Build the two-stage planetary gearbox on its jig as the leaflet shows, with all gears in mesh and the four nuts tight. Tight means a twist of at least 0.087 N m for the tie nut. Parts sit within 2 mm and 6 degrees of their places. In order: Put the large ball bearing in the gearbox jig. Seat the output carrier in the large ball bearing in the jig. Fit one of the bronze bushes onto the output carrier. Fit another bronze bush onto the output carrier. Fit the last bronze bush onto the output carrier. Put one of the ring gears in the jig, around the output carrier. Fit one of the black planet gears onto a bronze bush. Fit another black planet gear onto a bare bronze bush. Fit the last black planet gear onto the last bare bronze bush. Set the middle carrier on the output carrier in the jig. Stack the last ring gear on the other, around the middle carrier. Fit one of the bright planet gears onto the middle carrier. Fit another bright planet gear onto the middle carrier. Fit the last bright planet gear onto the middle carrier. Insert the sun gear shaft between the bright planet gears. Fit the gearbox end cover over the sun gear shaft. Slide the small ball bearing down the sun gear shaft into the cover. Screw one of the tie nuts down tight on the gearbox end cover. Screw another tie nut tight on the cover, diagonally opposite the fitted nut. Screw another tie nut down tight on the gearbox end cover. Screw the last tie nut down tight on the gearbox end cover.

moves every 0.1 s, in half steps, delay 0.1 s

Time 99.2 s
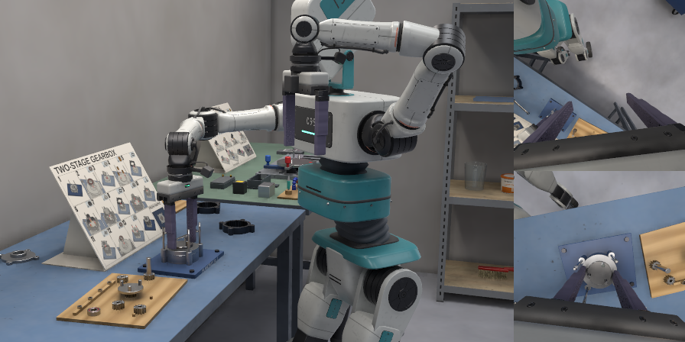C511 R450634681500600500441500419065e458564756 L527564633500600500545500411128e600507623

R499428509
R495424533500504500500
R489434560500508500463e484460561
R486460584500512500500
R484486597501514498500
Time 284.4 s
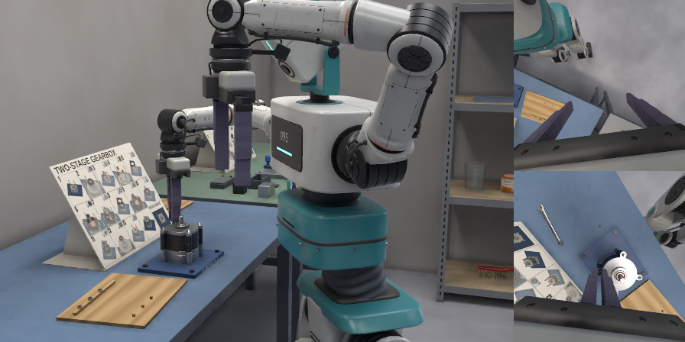C511 R444622692500600500538500407009e493556749 L491558529500600500529500404128e562501507

R499504502500606500500
R499504502500608500500
R499502502500608500500
R499502502500608500500
R499502502500608500500
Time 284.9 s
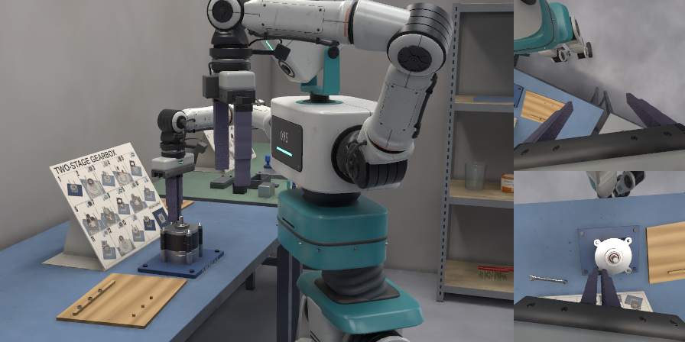C511 R444623692500600500434500425009e493556749 L491558529500600500529500404128e562501507

R499502502500606500500
R497502501500606500500
R497502501500608500500
R497502501500606500500
R497502501500606500500
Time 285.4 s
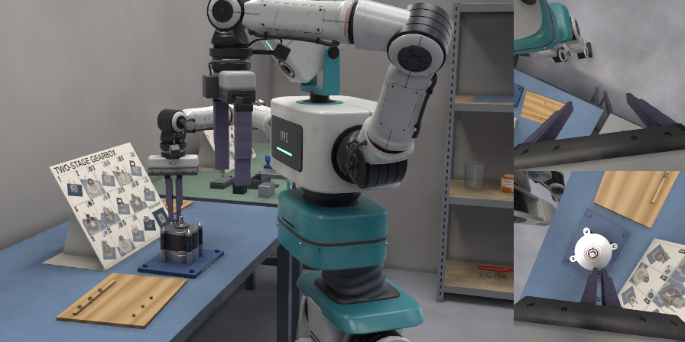C511 R444623692500600500401500516009e493556749 L491558529500600500529500404128e562501507

R497502501500606500500
R497502501502606501500
R497502501502608501500
R497502501499606502500
R497502501499606502500
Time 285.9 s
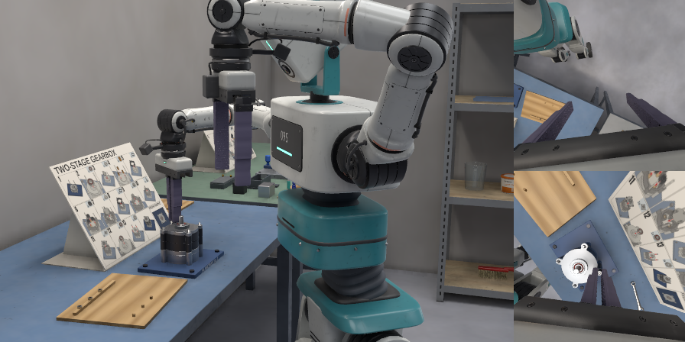C511 R444623692501600500453500588009e493556749 L491558529500600500529500404128e562501507

R497502501502606501500
R497502501502606501500
R497502501500606500500
R497502501500608500500
R497502501500608500500
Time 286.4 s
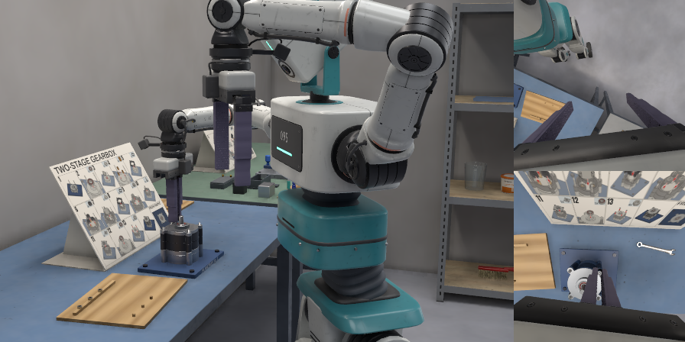C511 R444623692500600500558500582009e493556749 L491558529500600500529500404128e562501507

R497502501500606500500
R497502501502606501500
R499502502502606501500
R499502502500606500500
R499502502500598500510
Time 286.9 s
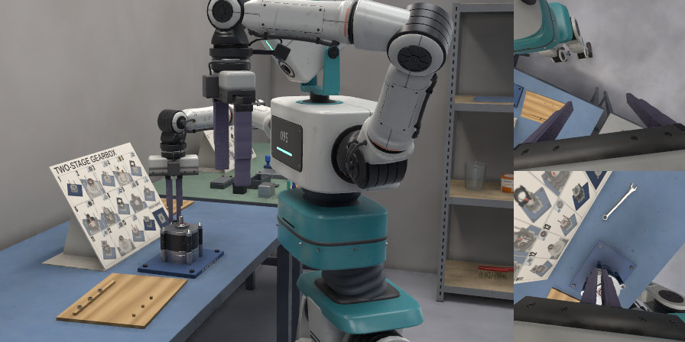C511 R444623692500600500600500504009e493556749 L491558529500600500529500404128e562501507

R499502502500562500507
hold
hold
hold
R500500500500500500500
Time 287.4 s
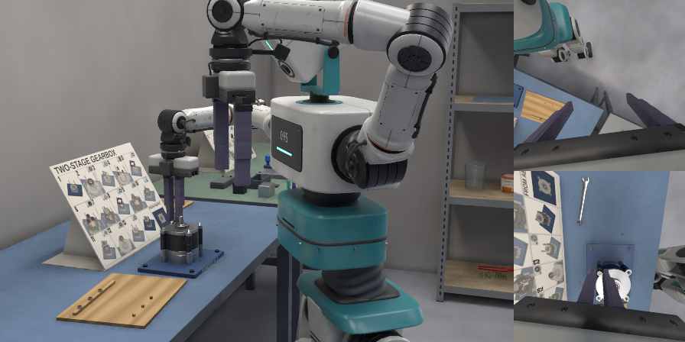C511 R444623693500600500591500458016e494556749 L491558530500600500529500404128e562501507

R500498500500492500500
R500498500500456500500
R498500499500416500500
R500500500500398500500
R500500500500394500500
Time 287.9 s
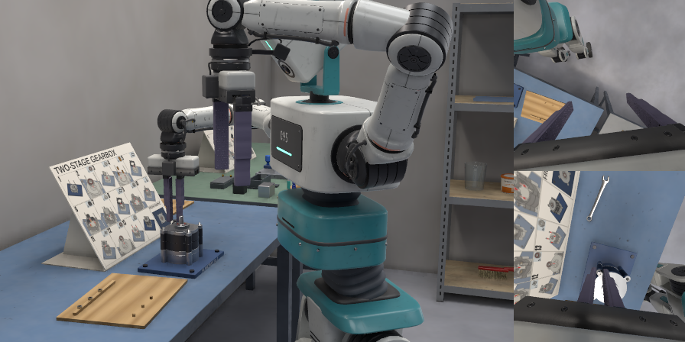C511 R444623693500600500600500499016e493556749 L491558530500600500529500404128e562501507

R500500500500394500500
R500500500500394500500
R500500500499394502500
R500500500499394502500
R500500500500394500500
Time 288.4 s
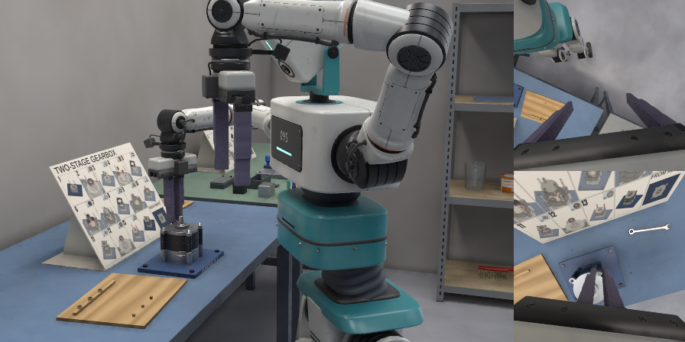C511 R444623693500600500562500578016e494556749 L491558530500600500529500404128e562501507

R500500500500394500500
R500500500500396500500
R500500500500396500500
R500500500500394500500
R500500500500394500500
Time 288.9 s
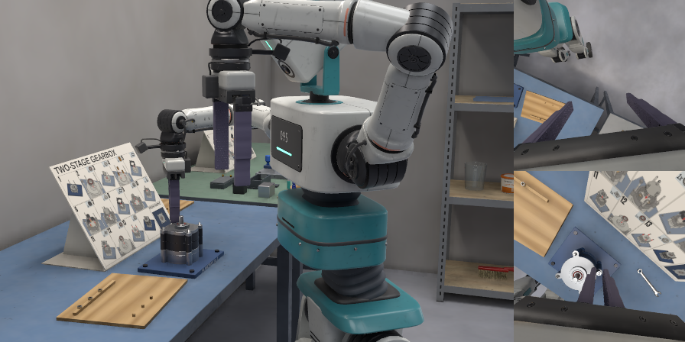C511 R444623693500600500458500591016e493556749 L491558530500600500529500404128e562501507

R500500500500394500500
R500500500499394502500
R500500500499394502500
R500500500500394500500
R500500500501394498500
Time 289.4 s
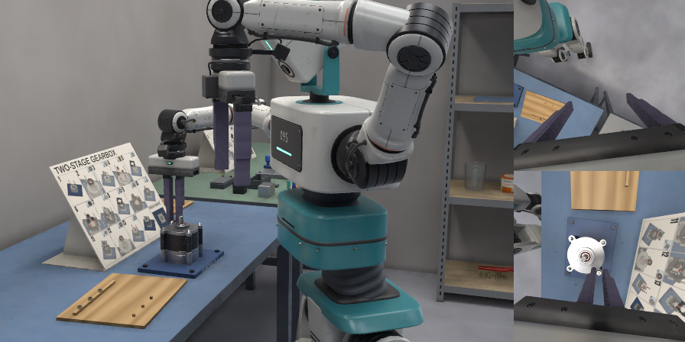C511 R444623693499600500403500522016e494556749 L491558530500600500529500404128e562501507

R500500500500396500500
R500500500500396500500
R500500500500394500500
R500500500500394500500
R500500500500394500500
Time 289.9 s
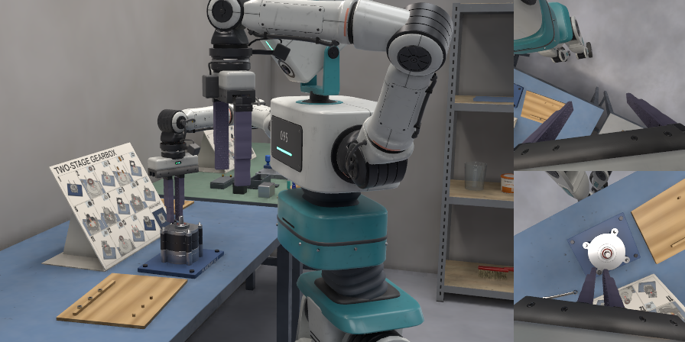C511 R444623693500600500436500423016e494556749 L491558530500600500529500404128e562501507

R500500500500394500500
R500500500500402500500
R500500500500440500500
R500500500502480501500
hold
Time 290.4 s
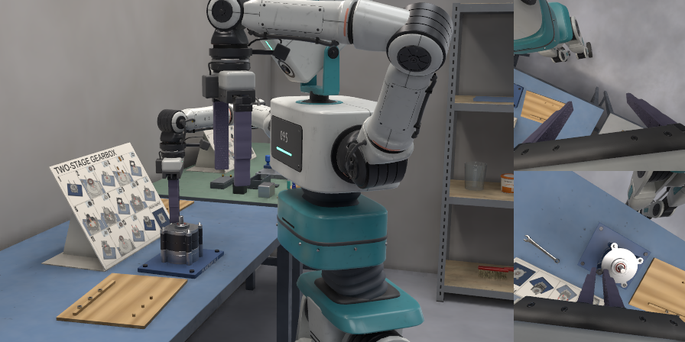C511 R444623693500600500507500400016e494556749 L491558530500600500529500404128e562501507

R500500500500500500484
hold
hold
hold
hold
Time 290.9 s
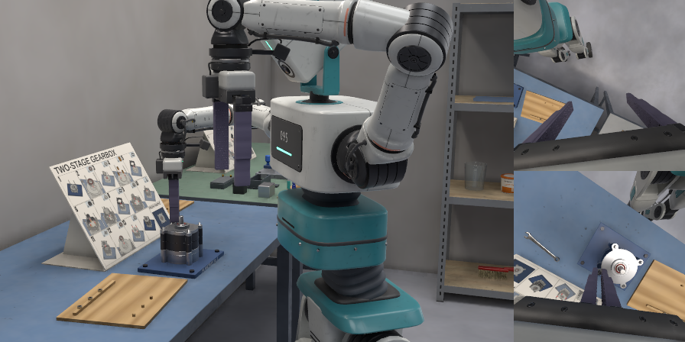C511 R444623692500600500509500400009e493556749 L491558529500600500529500404128e562501507

hold
R499500502500544500500
R499500502500590500500
R499500502500606500500
R499500502500606500500
R499500502500606500500
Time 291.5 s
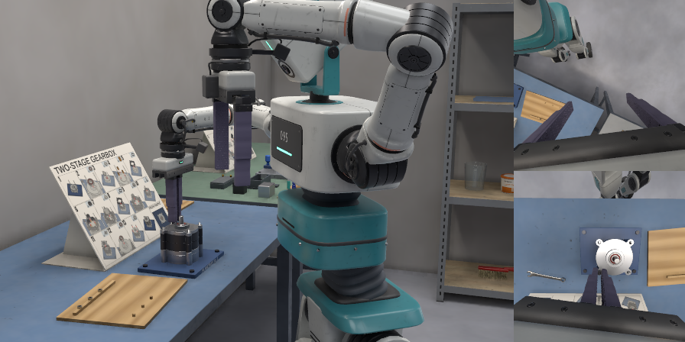C511 R444623693500600500440500420009e493556749 L491558530500600500529500404128e562501507

R500500500500606500500
R500500500500606500500
R500500500500606500500
R498500499500606500500
R497500501500606500500
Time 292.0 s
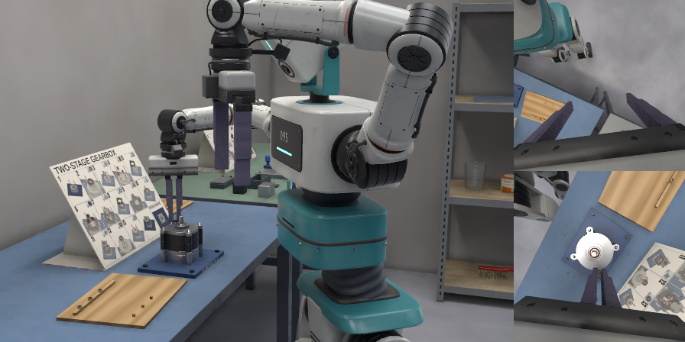C511 R444623693500600500400500499009e494556749 L491558530500600500529500404128e562501507

R497500501500606500500
R497500501502606501500
R497500501502606501500
R497500501499604502500
R497500501499604502500
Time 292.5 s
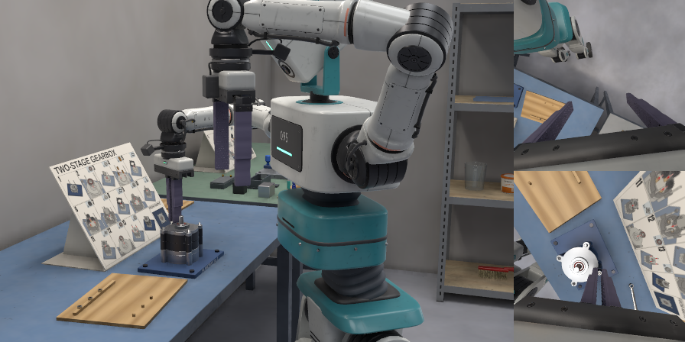C511 R444623693500600500454500589009e494556749 L491558530500600500529500404128e562501507

R497500501502606501500
R497498501502606501500
R496498502500606500500
R496498502500606500500
R496498502502606501500
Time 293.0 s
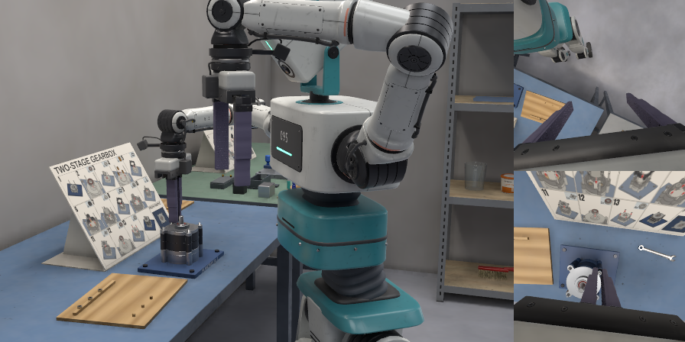C511 R444623692501600499551500586009e493556749 L491558529500600500529500404128e562501507

R496498502502606501500
R496498502502606501500
R496498502502606501500
R498498503502606501500
R498498503502606501500
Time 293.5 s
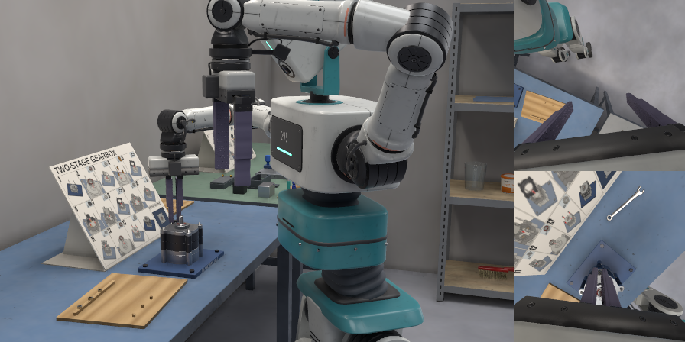C511 R444623692500600500600500503009e494556749 L491558529500600500529500404128e562501507

R498498503500600500510
R498498503500562500507
hold
hold
R500500500500492500500
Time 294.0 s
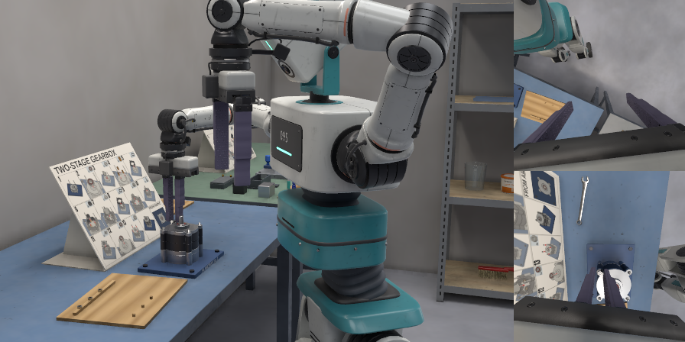C511 R444623693500600500590500457016e494555749 L491558530500600500529500404128e562501507

R501500498500456500500
R501500498502416501500
R500500500502396501500
R500500500500394500500
R500502500500394500500
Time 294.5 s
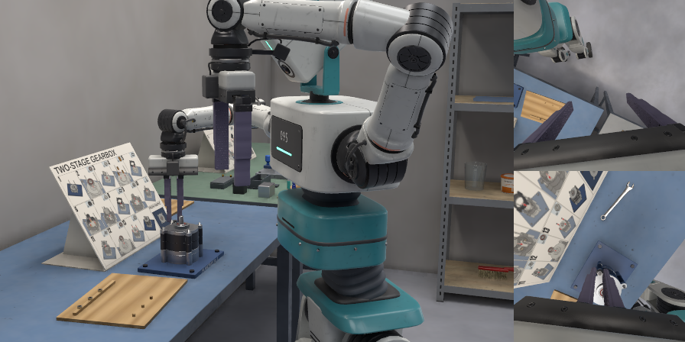C511 R444623693500600500598500519016e494556749 L491558530500600500529500404128e562501507

R500502500500394500500
R500500500500394500500
R500500500500396500500
R500500500500396500500
R500500500500394500500
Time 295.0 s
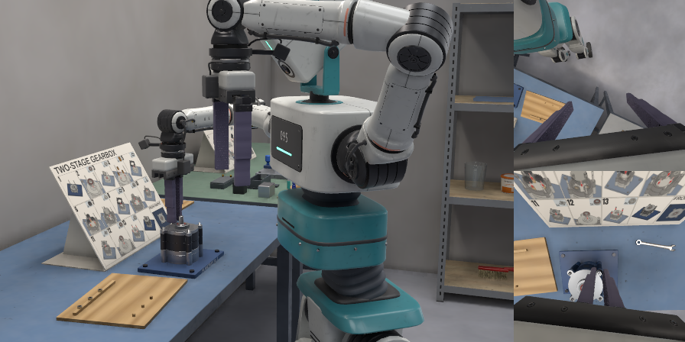C511 R444623693500600500537500593016e493556749 L491558530500600500529500404128e562501507

R500500500500394500500
R500500500500394500500
R500500500500394500500
R500500500499394502500
R500500500499394502500
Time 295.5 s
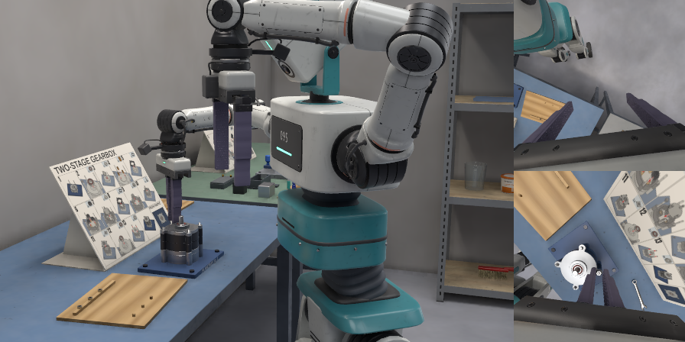C511 R444623693500600500441500581016e493556749 L491558530500600500529500404128e562501507

R500500500500394500500
R500500500500396500500
R500500500500396500500
R500500500500394500500
R500500500500394500500
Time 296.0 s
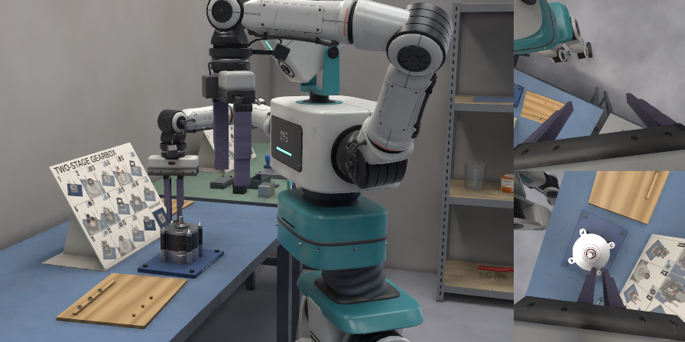C511 R444623693500600500400500493016e494555749 L491558530500600500529500404128e562501507

R500500500502394501500
R500500500502394501500
R500500500500394500500
R500500500501396498500
R500500500500396500500
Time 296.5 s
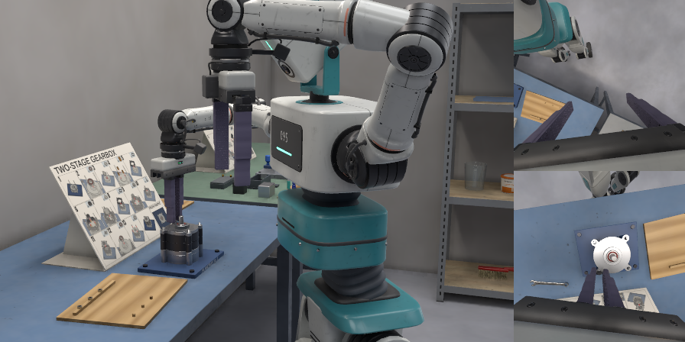C511 R444623693500600500452500412016e494555749 L491558530500600500529500404128e562501507

R500500500500402500500
R502500501500438500500
R500500500500478500500
hold
R500500500500500500484
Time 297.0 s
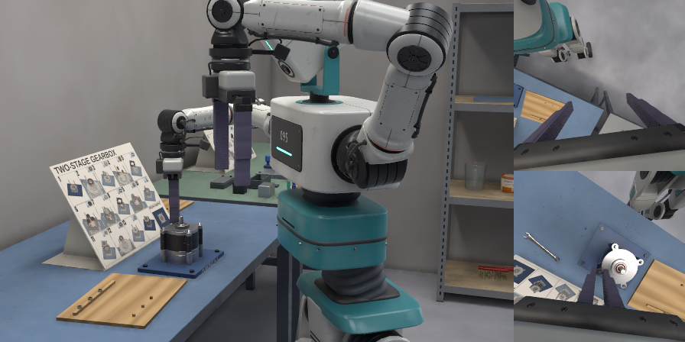C511 R444623692500600500508500400016e494556749 L491558530500600500529500404128e562501507

hold
hold
hold
R499500502
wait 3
R499500502502546501500
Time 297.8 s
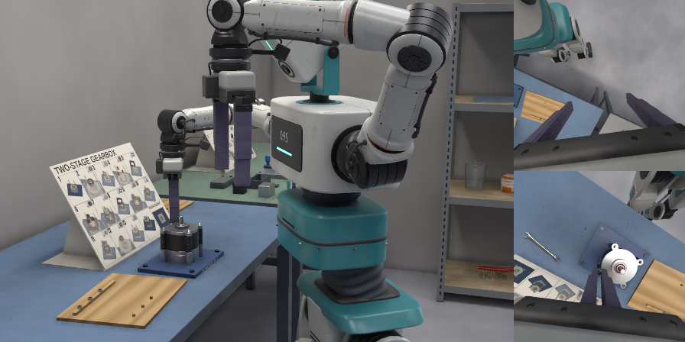C511 R444623692500600500508500400009e494556749 L491558529500600500529500404128e562501507

R499500502502590501500
R499500502500606500500
R499500502500606500500
R499500502500606500500
R500500500500606500500
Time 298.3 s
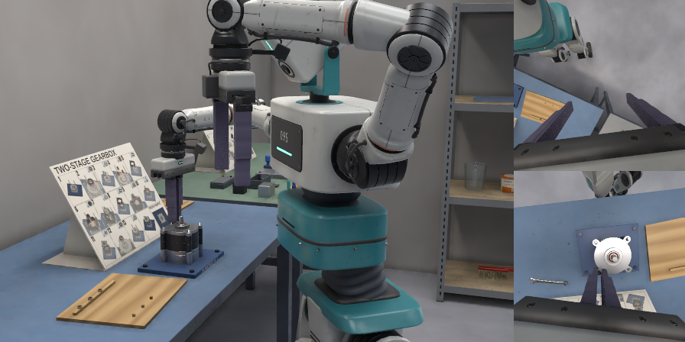C511 R444623693500600500431500427009e493556749 L491558530500600500529500404128e562501507

R500500500500606500500
R498500499500606500500
R497500501500606500500
R497500501499606502500
R497500501499606502500
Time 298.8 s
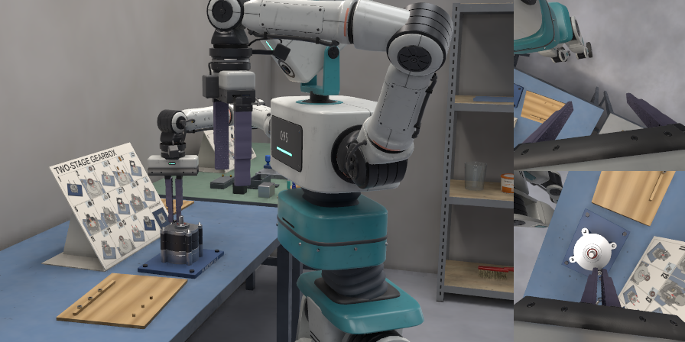C511 R444623693500600500402500520009e494556749 L491558530500600500529500404128e562501507

R497500501500606500500
R497500501500606500500
R497500501502606501500
R497500501502606501500
R497500501500604500500
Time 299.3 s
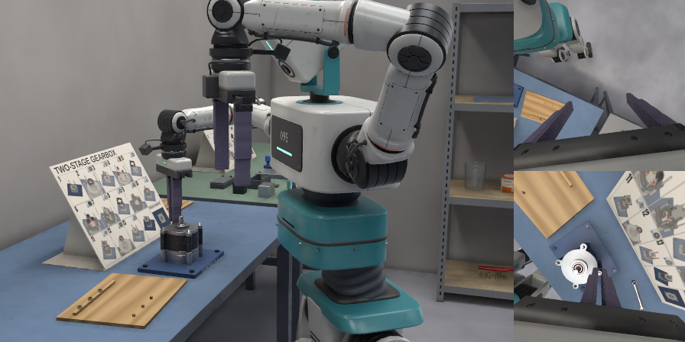C511 R444623692500600500464500593009e493556749 L491558530500600500529500404128e562501507

R497500501500604500500
R496500502502606501500
R496500502502608501500
R496500502502606501500
R496500502502606501500
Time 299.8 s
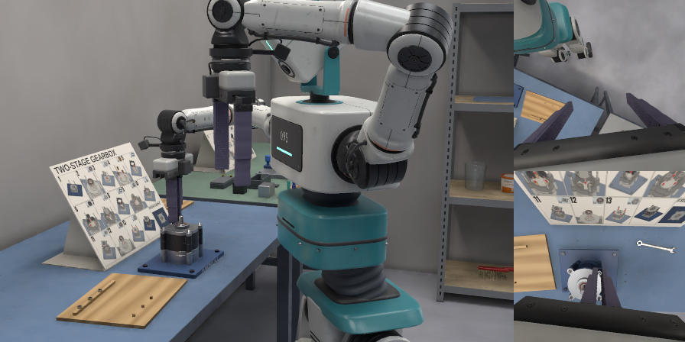C511 R444623692501600500560500580009e493556749 L491558529500600500529500404128e562501507

R496500502502606501500
R496500502502606501500
R498500503502606501500
R498498503502606501500
R498498503500598500510
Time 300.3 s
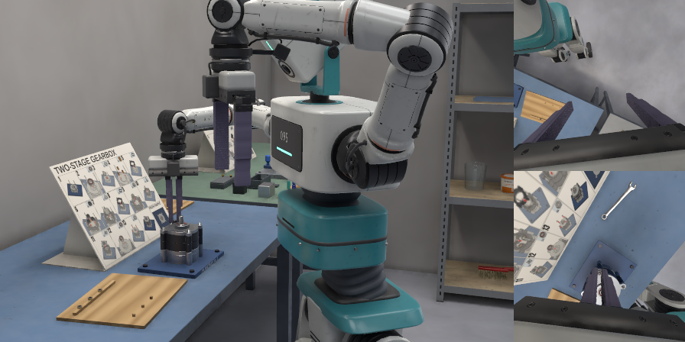C511 R444623692500600500600500502009e493556749 L491558529500600500529500404128e562501507

R498498503500562500507
hold
hold
R501502498500492500500
R501502498500454500500
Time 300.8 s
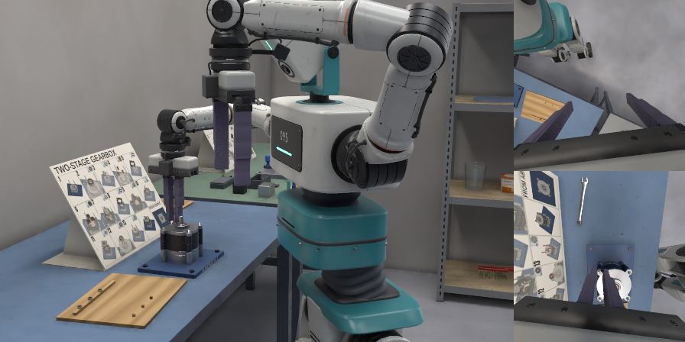C511 R444623693500600500590500457016e494556749 L491558530500600500529500404128e562501507

R500500500502414501500
R500500500502398501500
R500500500500396500500
R500500500500394500500
R500500500500394500500
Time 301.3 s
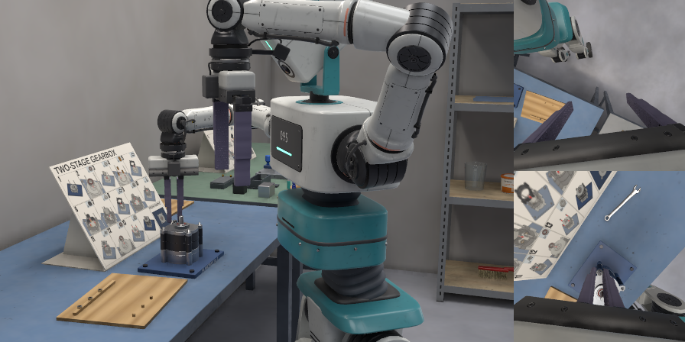C511 R444623693500600500593500537016e493556749 L491558530500600500529500404128e562501507

R500500500500394500500
R500500500500394500500
R500500500500394500500
R500500500500396500500
R500500500500396500500
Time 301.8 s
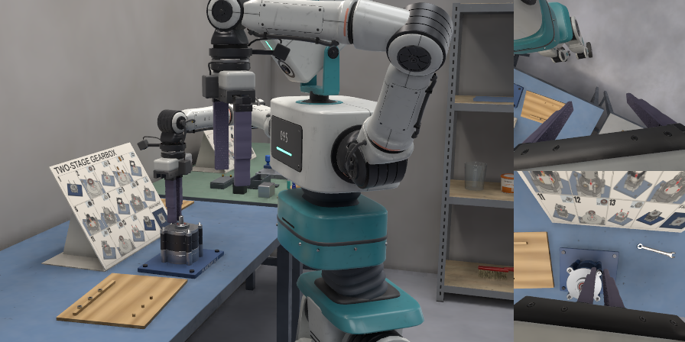C511 R444623693500600500528500596016e493556749 L491558530500600500529500404128e562501507

R500500500500394500500
R500500500500394500500
R500500500500394500500
R500500500500394500500
R500500500500394500500
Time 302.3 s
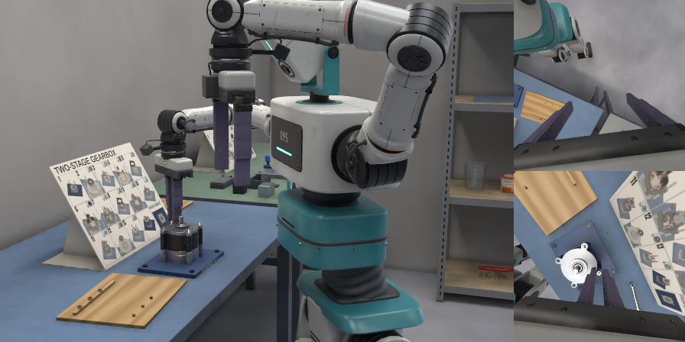C511 R444623693500600500434500575016e493556749 L491558530500600500529500404128e562501507

R500500500500394500500
R500500500500396500500
R500500500500396500500
R500500500500394500500
R500500500500394500500
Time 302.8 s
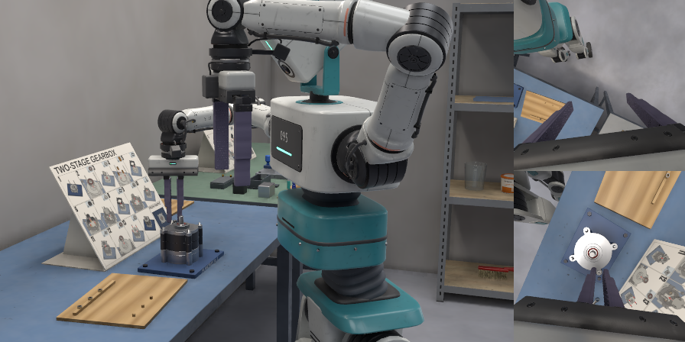C511 R444623693499600500403499474016e494555749 L491558530500600500529500404128e562501507

R500500500500394500500
R500500500501394498500
R500502500501394498500
R500502500500394500500
R500500500500402500500
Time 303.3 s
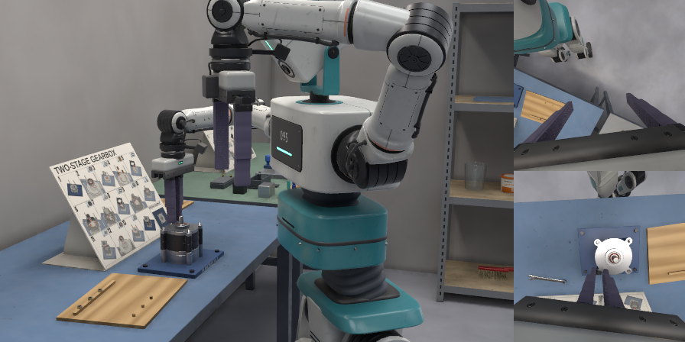C511 R444623693500600500461500408016e493556749 L491558530500600500529500404128e562501507

R500500500500440500500
R499500502500480500500
hold
R500500500500500500484
hold
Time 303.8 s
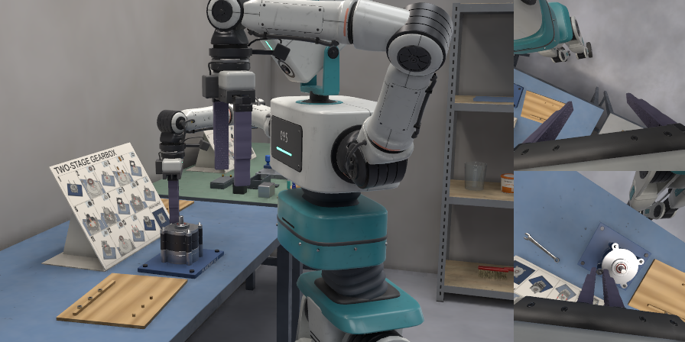C511 R444623693500600500507500400016e493556749 L491558530500600500529500404128e562501507

hold
hold
hold
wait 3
R501500503500546500500
R501500503500590500500
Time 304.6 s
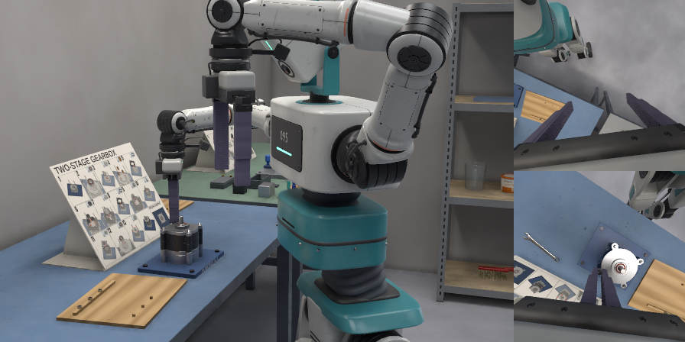C511 R444623692500600500503500400009e493555749 L491558529500600500529500404128e562501507

R502500501502604501500
R500500500500606500500
R500500500500606500500
R500500500500604500500
R500500500500604500500
